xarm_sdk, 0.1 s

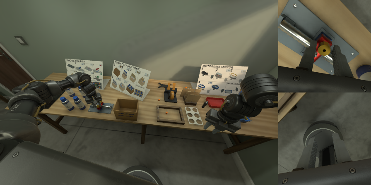R 420 -290 241, 0 0 -100, -34 -94 0, 31. L 511 482 70, 0 0 -100, -57 82 0, 31. Base. Camera 129 20 726, 68 17 -71, 24 -97 0
right.set_servo_cartesian([419.5, -290.1, 241.4, 179.8, -0.2, -19.8])
right.set_gripper_position(237)
left.set_servo_cartesian([510.5, 481.8, 70.4, -180.0, -0.2, -144.9])
left.set_gripper_position(236)
base.move(0.0, 0.0, 0.0)

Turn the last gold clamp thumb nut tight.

right.set_servo_cartesian([419.4, -290.0, 241.5, 179.8, -0.2, -19.8])
left.set_servo_cartesian([510.4, 481.9, 70.4, -180.0, -0.2, -144.8])
left.set_gripper_position(0)
